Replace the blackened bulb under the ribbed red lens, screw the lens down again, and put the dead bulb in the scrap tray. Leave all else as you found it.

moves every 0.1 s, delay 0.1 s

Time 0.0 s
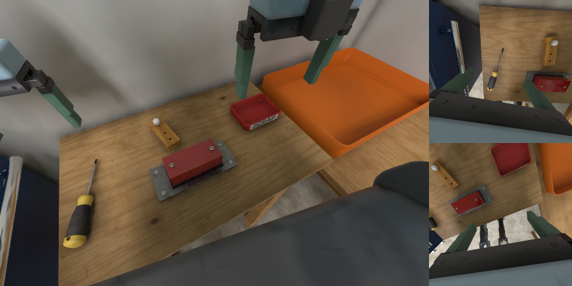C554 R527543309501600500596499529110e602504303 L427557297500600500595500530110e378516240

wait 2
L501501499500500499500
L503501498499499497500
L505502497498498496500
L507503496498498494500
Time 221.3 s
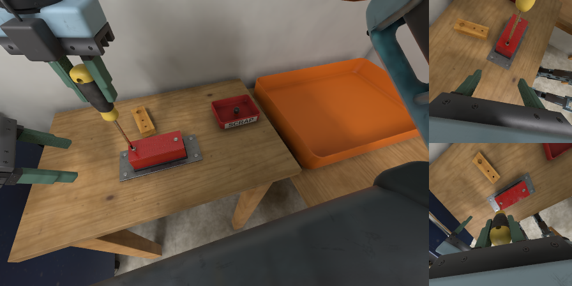C554 R455548310500600502598501480032e531496298 L430575294548582531555500416080e364531211

R500506501500553498500
R500506501500553498500e496504501
R500506501499549498500e497504501
R501506501499531499500e498501500
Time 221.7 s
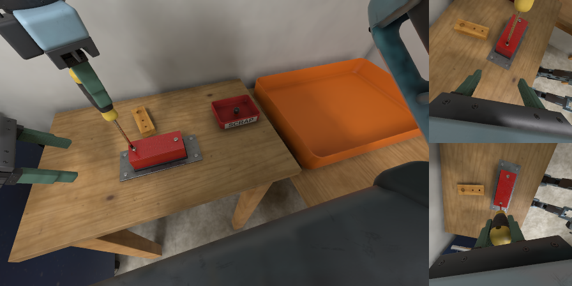C554 R455548310501600501556500417032e529496297 L430575294548582531555500416080e364531211

R501506499500511499500
hold
hold
R500499500
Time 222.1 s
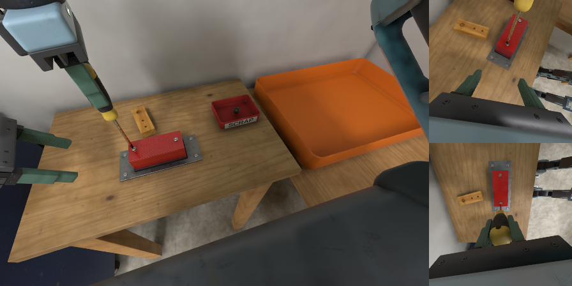C554 R455548310501600501548501412032e530495296 L430575294548582531555500416080e364531211

R500494500
R500491500500494500500
R501492499500488500500
R501494499500484500500
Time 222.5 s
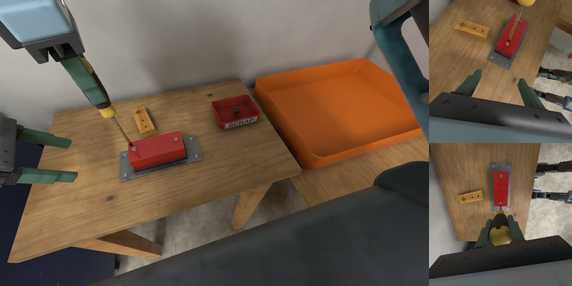C554 R455545310502600501556500417032e529495296 L430575294548582531555500416080e364531211

R501494500500483500500
R501495500500484500500
R500496499500484500500
R500498500500471500500e501501501
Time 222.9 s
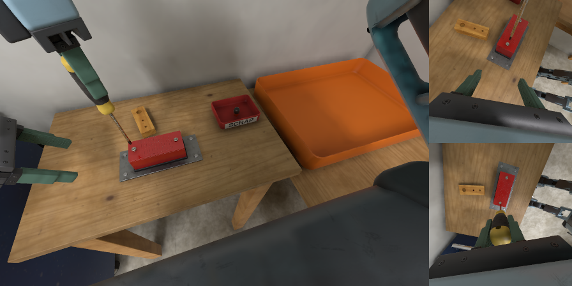C554 R455543309502600502575499434032e530496297 L430575294548582531555500416080e364531211

R500499500500457501500
R501499500500451501500
R501500500500450501500e503508507
R500500500500450501500
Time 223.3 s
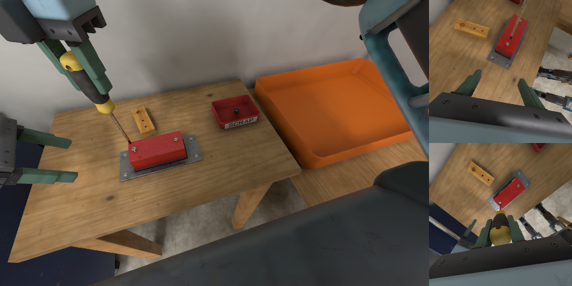C554 R455543309500600502600500497032e531498299 L430575294548582531555500416080e364531211

R500500500500449500500
R501499500500449500500e502507505
R501499501500449501500
R501499500501449501500
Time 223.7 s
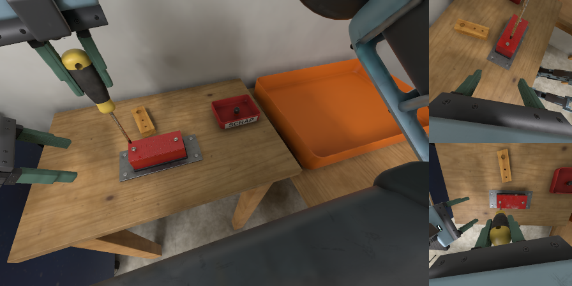C554 R456543309499600502573500568032e532502302 L430575294548582531555500416080e364531211

R500500500501450500500e501507504
R500500501500450500500
R500500500500449500500
R500500501500449501500e500507503
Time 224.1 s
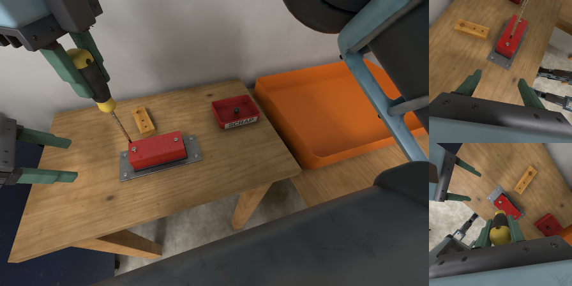C554 R456543309498600501506499600032e531506304 L430575294548582531555500416080e364531211

R500500500500449501500
R500499501501450501500
R500500501501449501500e497506502
R500500500500449500500
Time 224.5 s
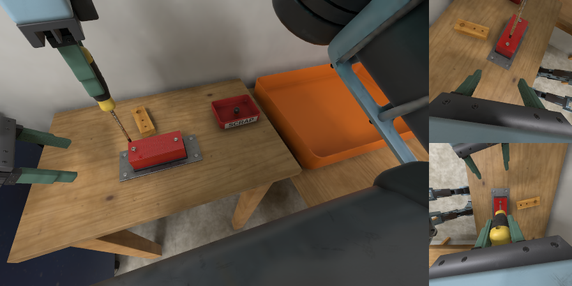C554 R456543310497600499435499576032e531509305 L430575294548582531555500416080e364531211

R499500500500449500500
R499500500501449501500e498499499
R500500500501449501500e500495498
R500499500500449501500e498498498
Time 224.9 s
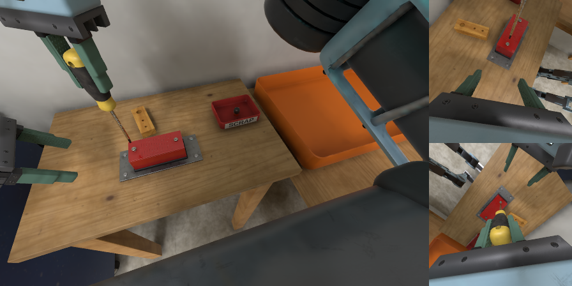C554 R456543310499600498400499510032e530510305 L430575294548582531555500416080e364531211

R500501500500449500500e497497497
R499500500501449501500e498495497
R499499500501449501500
R500499499500449500500e496503499
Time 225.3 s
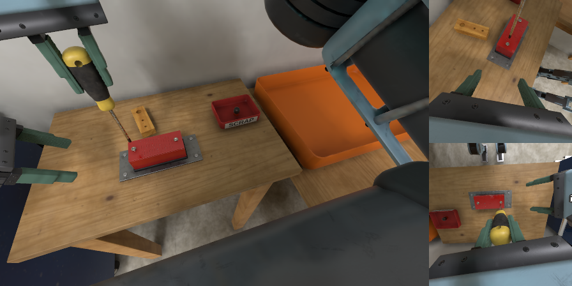C554 R455543310501600498422500437032e528509304 L430575294548582531555500416080e364531211

R500501500500453500500
R500503500500471500500
R500506500500489500500
R500506500
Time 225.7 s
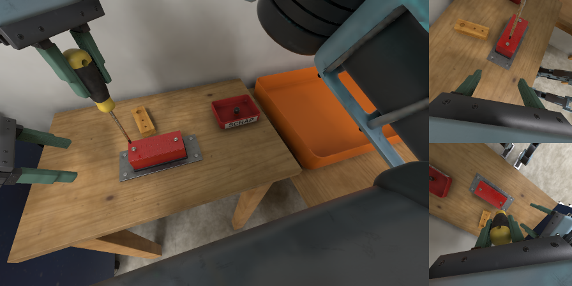C554 R455544309502600499458500409032e527511304 L430575294548582531555500416080e364531211

R500505500
R500503500
hold
hold
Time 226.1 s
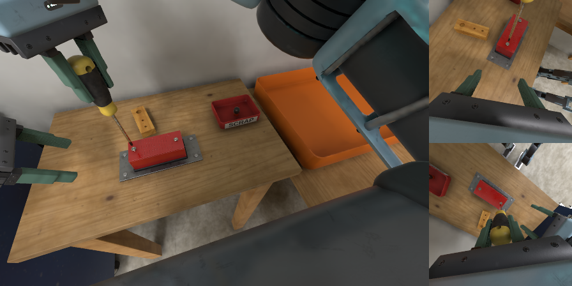C554 R455546309502600499458500409032e528512305 L430575294548582531555500416080e364531211

R500503500499500501500
R500505500
R500504500
R500503499
R500503499
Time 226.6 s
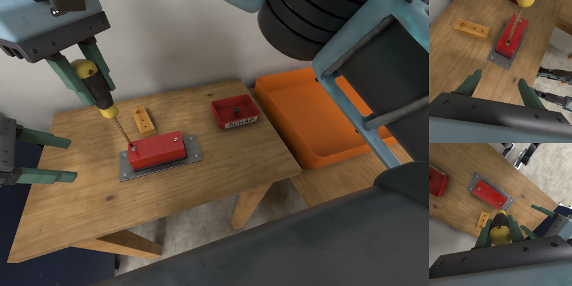C554 R455547309501600498458499409032e528513306 L430575294548582531555500416080e364531211

R500502500500502500500
R500501501500508500500
R500500500500517500500e502497500
R500500499500532500500
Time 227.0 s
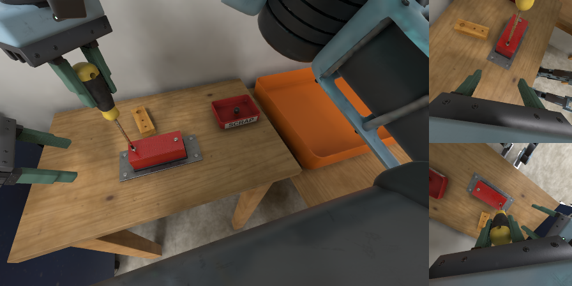C554 R455549309501600498450499413032e529513306 L430575294548582531555500416080e364531211

R500500499499546499500e504493499
R500501500499552499500
R500500500500553499500
R500500500500553499500e504493499
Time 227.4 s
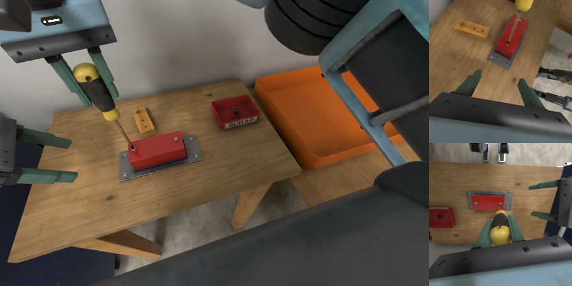C554 R455549309500600497407499464032e530511306 L430575294548582531555500416080e364531211

R500500500499553500500
R500500500499553500500e505492499
R500501500500553499500
R499501500500554499500e502490496
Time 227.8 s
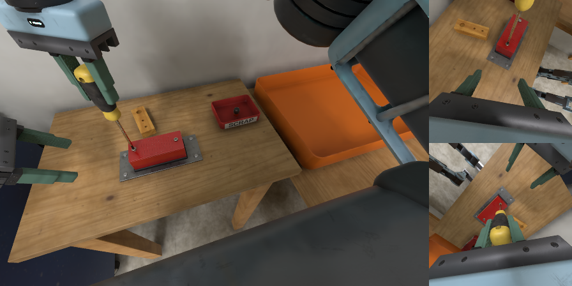C554 R455549309497600498409498542032e532508305 L430575294548582531555500416080e364531211

R499501500500554499500
R499502500500553499500e502489495
R500503500500553499500
R500502500500553499500
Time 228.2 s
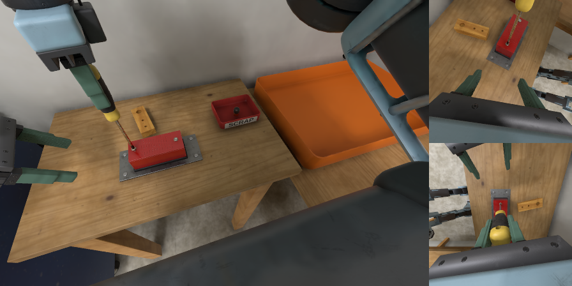C554 R455549309497600500468499595032e533503303 L430575294548582531555500416080e364531211

R500503500500553499500e500490494
R500503500500554499500
R500504500500554499500e498488491
R500504500500553499500e496489491
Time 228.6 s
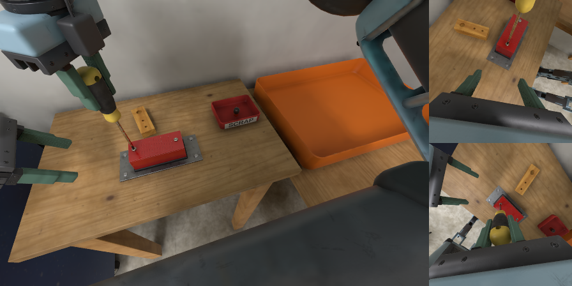C554 R455549310498600502547499588032e532499300 L430576294548582531555500416080e364531211

R500504500500553498500e495491491
R500504500499553498500e495492491
R501504500499553499500e495492492
R501505499500552498500e495492491
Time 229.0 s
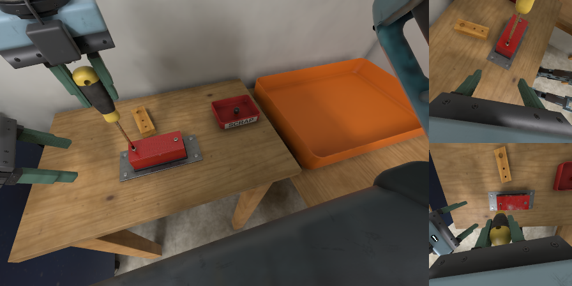C554 R455549310499600503596500528032e531494296 L430575294548582531555500416080e364531211

R500504499499552498500e495499496
R500505500499551498500
R501504500499551498500e497503500
R501505499499551499500e498501500
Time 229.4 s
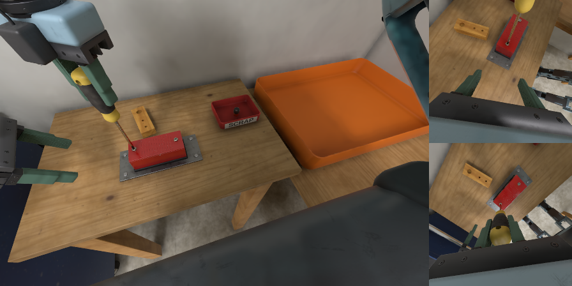C554 R455549310501600502588500452032e530493295 L430575294548582531555500416080e364531211

R501505499499551499500
R500505499499534498500
R500505499499513499500
R500505499499503499500
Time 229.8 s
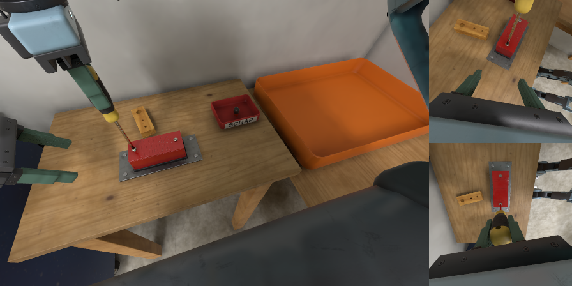C554 R455549310502600501546500411032e529492293 L430575294548582531555500416080e364531211

hold
R500504499
R500500499
R500495499499497500500e501503503
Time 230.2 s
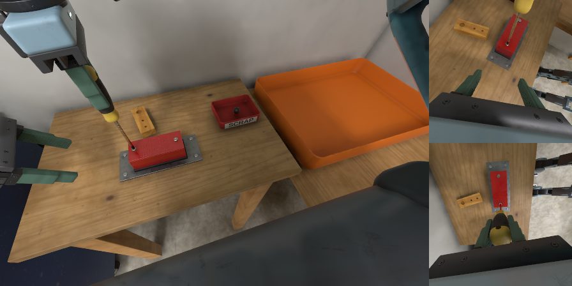C554 R455549310502600501544500410032e529492293 L430575294548582531555500416080e364531211

R501494499499480501500e504513513
R501495500499460501500e504519517
R500499501500450501500e502515512
R500499501501447501500
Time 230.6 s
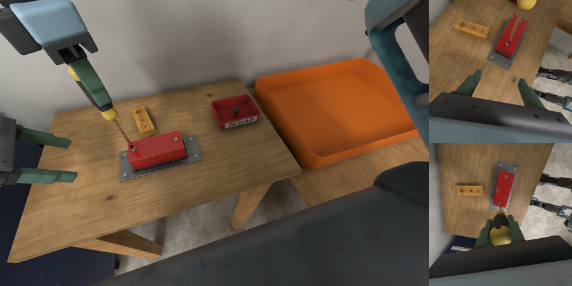C554 R455547309501600501582499442032e530498298 L430575294548582531555500416080e364531211

R500500500501446501500
R500499500500446501500e501508506
R500500500500446500500
R500500500501447500500
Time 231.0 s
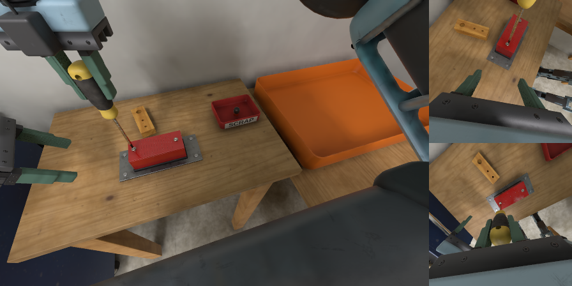C554 R455547310500600502598499520032e531502301 L430575294548582531555500416080e364531211

R500500500500446501500e502504504
R500499500500446501500
R500499500501446501500e502505504
R500501500501447500500
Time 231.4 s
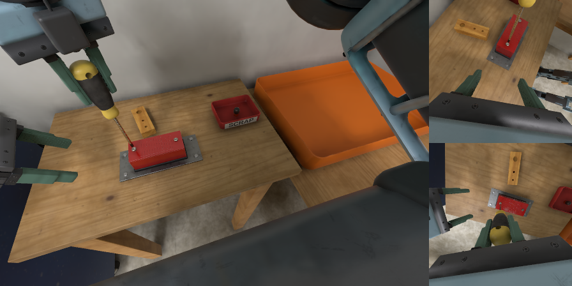C554 R455547310498600502553499585032e532505303 L430576294548582531555500416080e364531211

R500500500500446500500e500507503
R500500500500446501500
R500499500500446501500
R501499500501446501500e499509504
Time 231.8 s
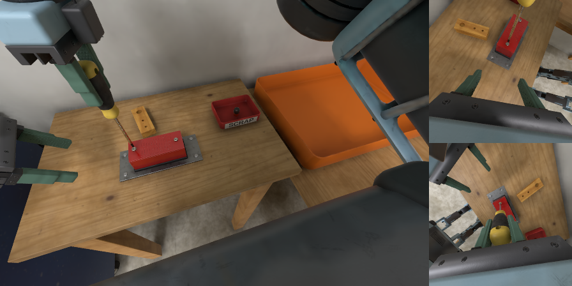C554 R455547310498600500474499597032e531509305 L430575294548582531555500416080e364531211

R500500500501446501500
R500500500500446500500e498504500
R500500500500447500500
R500499500501446501500
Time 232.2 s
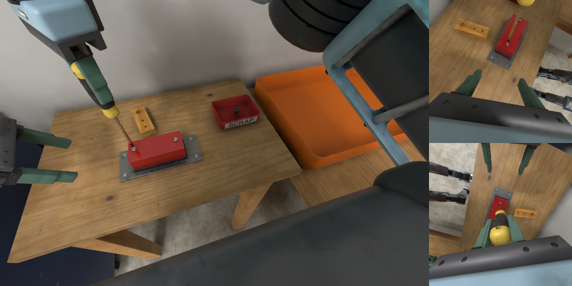C554 R455547309498600498412499548032e530511306 L430575294548582531555500416080e364531211

R500500500501446501500
R500500500501446501500e497503500
R500500500500446501500
R500499500500448501500e497500499
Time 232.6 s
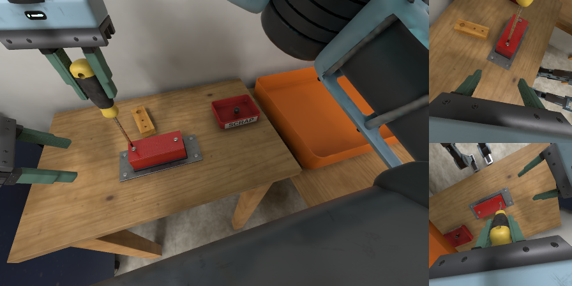C554 R455547309499600498405499469032e529514306 L430575294548582531555500416080e364531211

R500501500501464500500
R500502500501486500500e501496499
R500505500500504500500
R500506500500515500500e503498501
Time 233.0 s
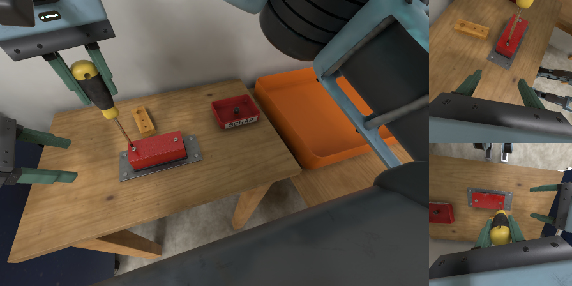C554 R455548310500600498417499444032e529513306 L430575294548582531555500416080e364531211

R500505499499529500500e503498501
R500502500500543500500e504495500
R500501500500550499500
R500501501500552499500e503493499
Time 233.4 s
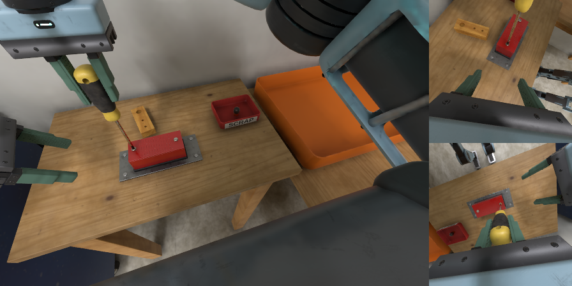C554 R455549309499600498400499498032e530512306 L430575294548582531555500416080e364531211

R500501501500553499500
R500501500500553499500e503492498
R500501500500553499500
R500501500500553499500e502489496
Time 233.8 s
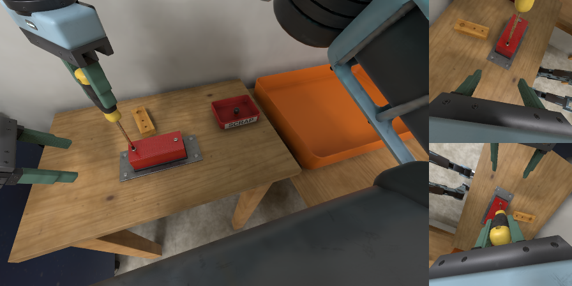C554 R455550309497600499429499570032e532509306 L430576294548582531555500416080e364531211

R500501500500552499500
R500502500500552499500
R500502501500552499500
R500502501500553499500
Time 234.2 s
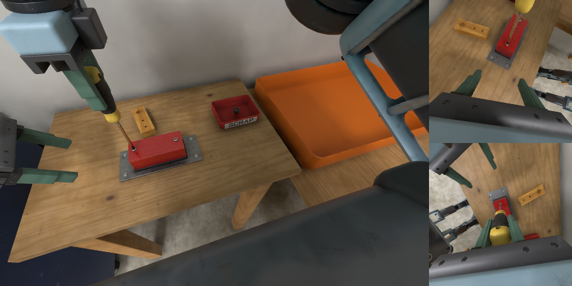C554 R455549309497600501500499600032e533505304 L430575294548582531555500416080e364531211

R500502500500553499500
R500502500500552498500e498491493
R500502500499552498500
R500502500499552498500e497490492
